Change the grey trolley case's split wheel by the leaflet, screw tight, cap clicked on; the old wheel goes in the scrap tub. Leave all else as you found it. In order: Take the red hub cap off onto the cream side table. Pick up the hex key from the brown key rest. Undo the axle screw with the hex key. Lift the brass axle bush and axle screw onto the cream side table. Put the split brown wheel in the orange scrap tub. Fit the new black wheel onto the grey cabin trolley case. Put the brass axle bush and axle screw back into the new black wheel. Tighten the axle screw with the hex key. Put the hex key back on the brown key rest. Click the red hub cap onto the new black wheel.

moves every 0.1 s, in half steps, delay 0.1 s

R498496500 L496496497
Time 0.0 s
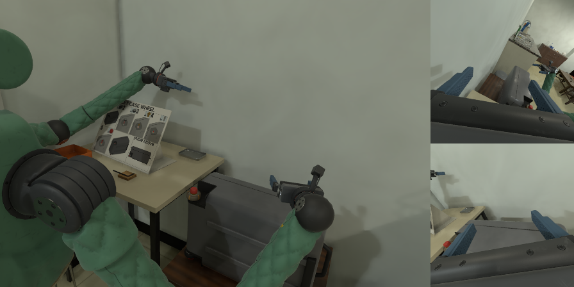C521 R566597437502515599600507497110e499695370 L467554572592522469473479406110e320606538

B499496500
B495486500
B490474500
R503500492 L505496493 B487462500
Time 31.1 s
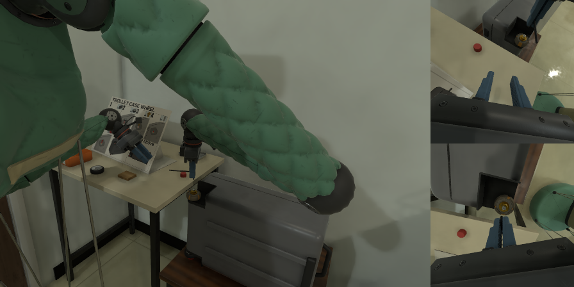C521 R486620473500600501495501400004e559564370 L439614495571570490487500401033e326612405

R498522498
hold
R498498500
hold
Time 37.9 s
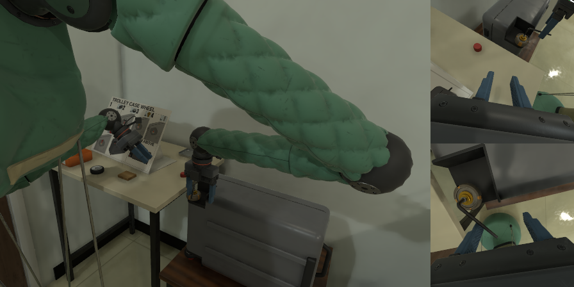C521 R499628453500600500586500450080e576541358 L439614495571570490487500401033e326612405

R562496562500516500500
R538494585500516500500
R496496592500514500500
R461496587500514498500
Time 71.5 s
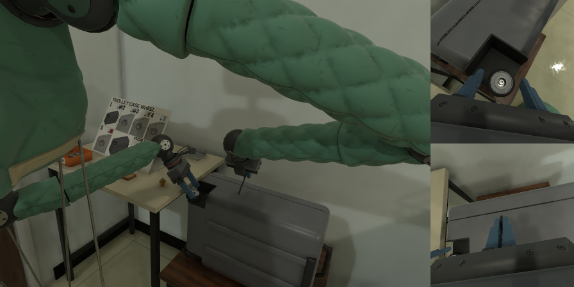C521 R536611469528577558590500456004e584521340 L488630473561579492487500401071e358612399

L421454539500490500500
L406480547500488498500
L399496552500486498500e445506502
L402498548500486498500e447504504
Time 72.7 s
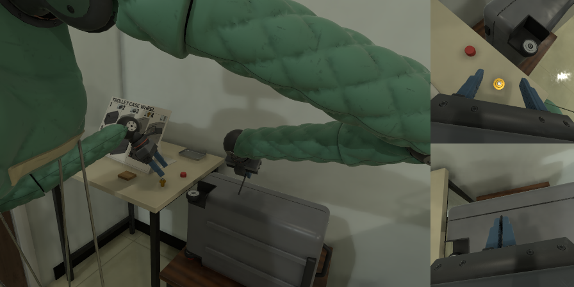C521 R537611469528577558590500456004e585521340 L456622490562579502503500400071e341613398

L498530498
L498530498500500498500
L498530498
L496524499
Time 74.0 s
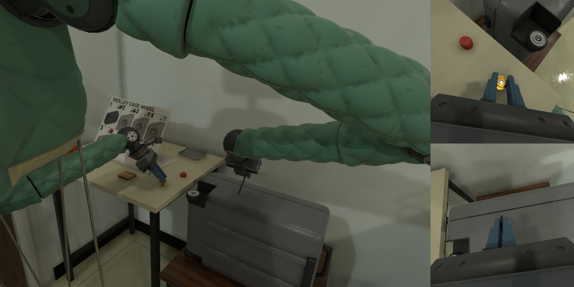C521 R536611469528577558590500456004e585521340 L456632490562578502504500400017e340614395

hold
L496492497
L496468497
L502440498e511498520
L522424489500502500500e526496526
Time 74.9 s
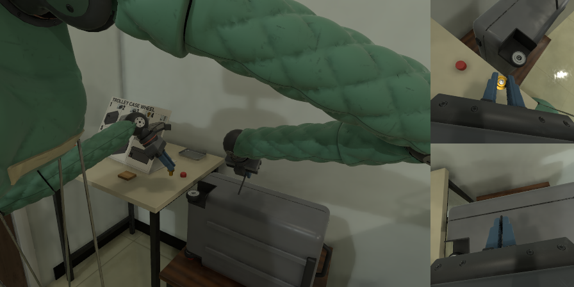C521 R537611469528577558590500456004e585521340 L468616484562578499498500400017e347613399

L590498451500514498500e563494509
L577512457500512500500e551494508
L560528464500508500500e540494504
L533538481500504500500
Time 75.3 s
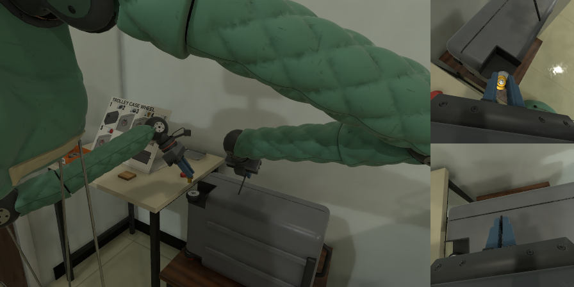C521 R537611469528577558590500456004e585521340 L488620474562578493488500401017e360612400

L512540490
L498526498
L498508500500500498500
L498498500
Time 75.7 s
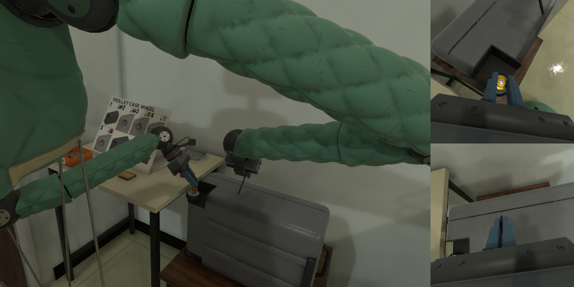C521 R536611469528577558590500456004e584521340 L490626472562578492488500401017e360612399

hold
L496498497
L496502497498500502500
L496506497
L496508497
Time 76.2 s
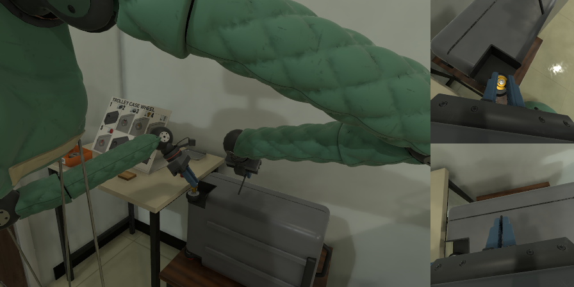C521 R537611469528577558590500456004e585521340 L490626472562578491488499401017e360612399

L496506497
L498504498
L498502498
hold
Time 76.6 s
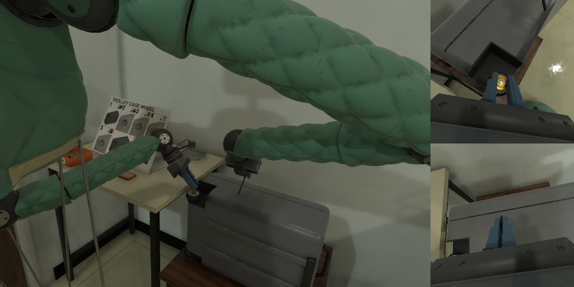C521 R536611469528577558590500456004e584521340 L489628472562578491488499401017e360612398

hold
hold
L498502500
L498508500
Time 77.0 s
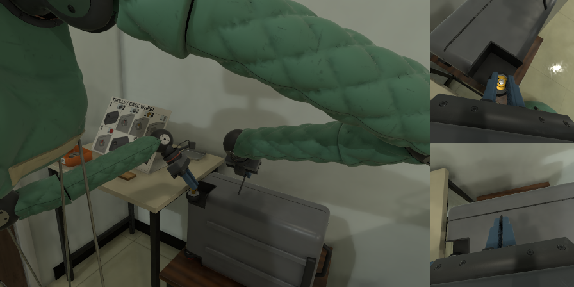C521 R536611469528577558590500456004e584521340 L489629472562578491488499401017e360612398

L498512500
L498512498
L496510497
L496508499
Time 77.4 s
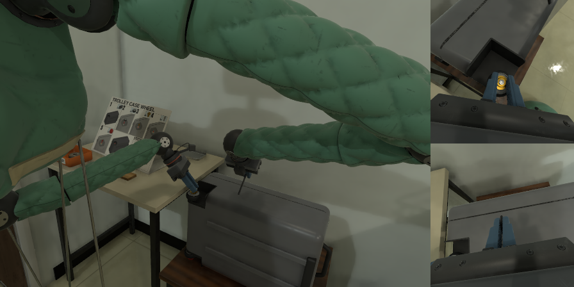C521 R536611469528577558590500456004e584521340 L489632472562578492488499401017e359612397

L498504500
hold
hold
L498500498500500500522
hold
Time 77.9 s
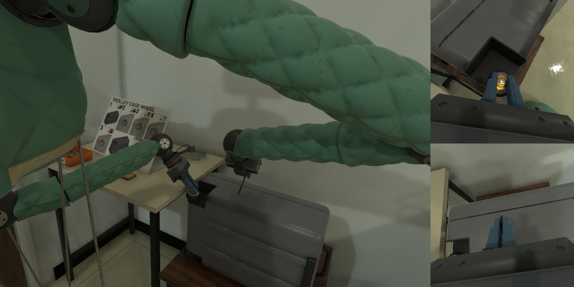C521 R536611469528577558590500456004e584521340 L489632472562578491488499401017e359612397

hold
hold
hold
hold
R484498500495502503500 L496482501
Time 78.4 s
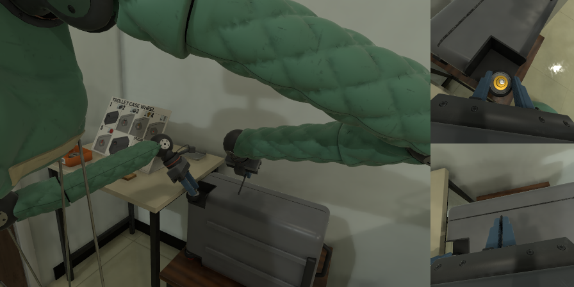C521 R536611469528577558590500456004e584521340 L489633472562578491488499401039e359612397

R462500500489506508500 L491458503e505498519
R439502501482510513500 L474448510
R425506503475514517500 L446456522499500496500
R415506501471516518500 L422466533499502494500
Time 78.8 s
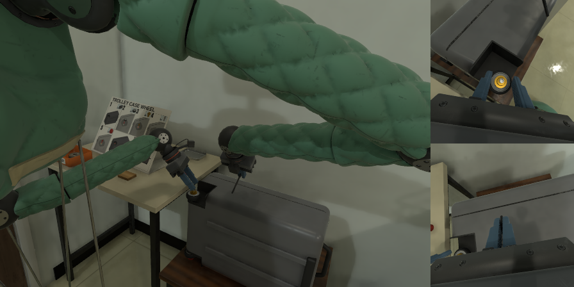C521 R530612470526582551588502452004e583525345 L487626473562578492488499401039e358612399

R411504501471516520500 L412474537499502494500
R411504501471516520500 L412476537501500494500e445502518
R413506501473518520500 L413478538501500494500
R413506501473518518500 L413480538499500494500
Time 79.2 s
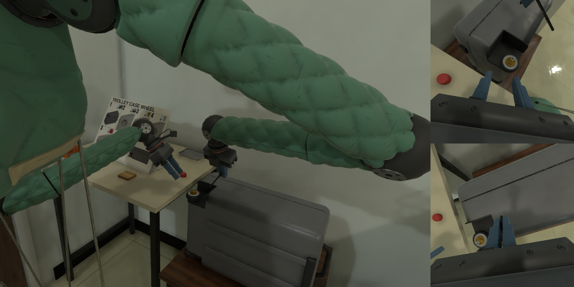C521 R510614470517595528580503441004e577539361 L468620482565575491487500401039e344613402

R413504499471516518500 L413480538499500494500
R415508499473514518500 L412482537499500494500
R423516501475514519500 L416480536501502494500
R441530499482512513500 L422482533501500494500
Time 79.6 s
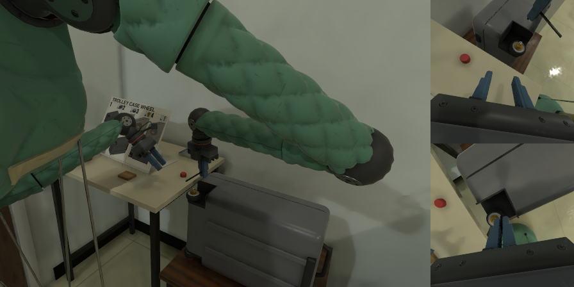C521 R492616471505600507572501431004e570549374 L450617490569572490487499401039e332613403

R468540499491506507500 L440484525501500496500
R488536498 L463490515e477496517
R496516499500500502500 L485494506500500498500
hold
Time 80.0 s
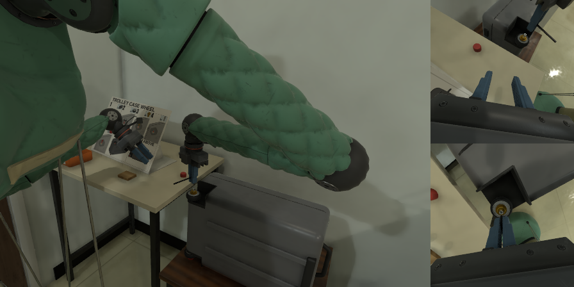C521 R486624471501600500570500428004e566553376 L439614495570571491487500401039e326612405

hold
L496498499
L496498499
hold
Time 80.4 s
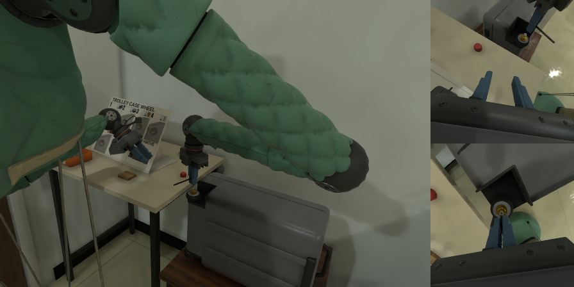C521 R486624471500600500570500428004e566553376 L439614495571570491487500401039e326612404

L498498500
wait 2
R500504498500506500500
R500512500500512500500
R498514500500510498500
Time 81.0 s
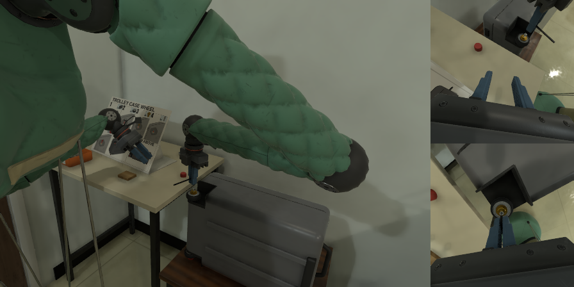C521 R486625471500600500567500426004e566554375 L439614495571570491487500401039e326612404

R498510500 L496498499
R500508500500504500500
R498506500500506500500
R498506498500510500500
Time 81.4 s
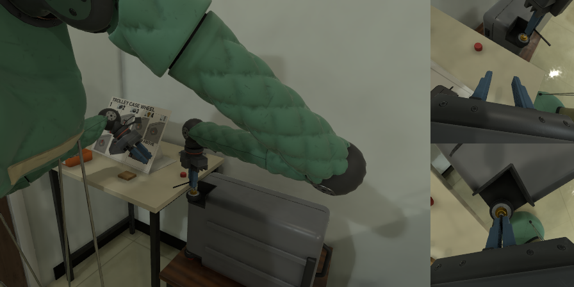C521 R486627471500600500564500423004e565555375 L439614496571570491487500401039e326612404

R498506498500514500500 L498498498
R498502498
hold
hold
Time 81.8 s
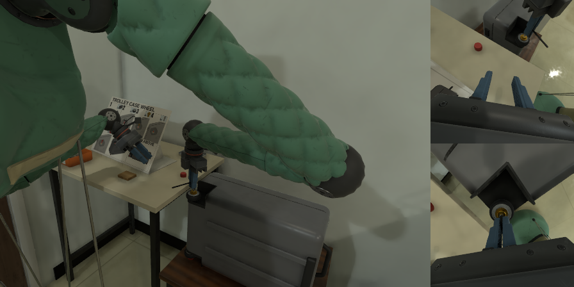C521 R486628471500600500559500419004e565556374 L439614495571570491487500401039e326612404

R498500500500534498500
R498500502500570498500
R498500502500586500500
R498500502500594500500e466546483
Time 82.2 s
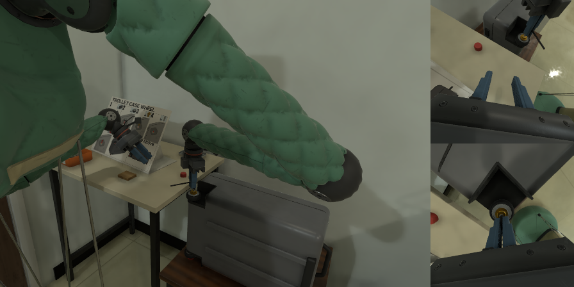C521 R486628472501600500538500407004e563559373 L439614495571570491487500401039e326612404

R498500502498594500500
R500500502498594500500
R500500502500596500500
R500500502500594498500
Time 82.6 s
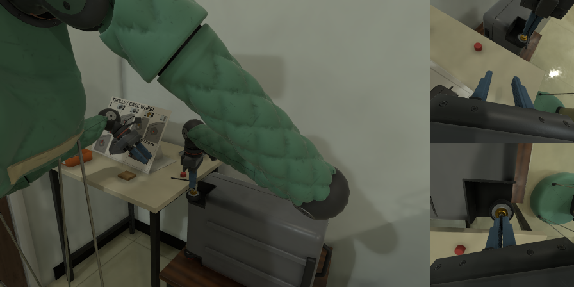C521 R486628473500600499471500404004e557568369 L439614495571570491487500401039e326612404

R500500502500578498500
R500500500500556500500
R500500500500532500500
hold
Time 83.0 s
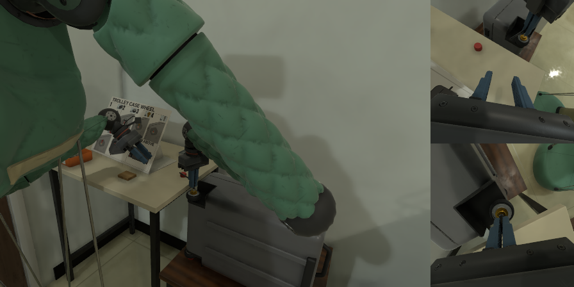C521 R486628473500600500422500437004e550575365 L439614495571570491487500401039e326612404

R498500498
hold
R498500498500500500540
R498500498500500500540
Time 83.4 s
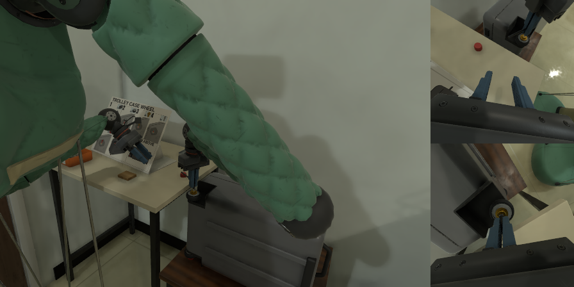C521 R486628474500600500421500438004e550576365 L439614495571570491487500401039e326612404

R498500498500500500540
R498496498500500500540
R498496500500500500535
hold
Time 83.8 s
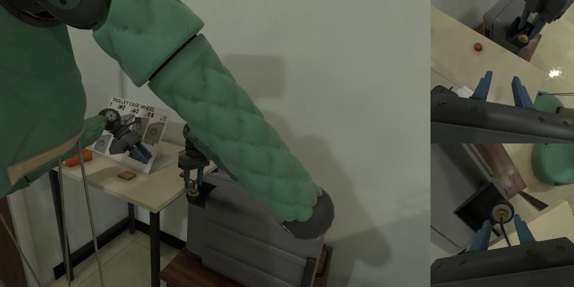C521 R487628473500600499421500439065e550576365 L439614495571570491487500401039e326612404

hold
hold
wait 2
R489492508500498500500
R481488521500494500500
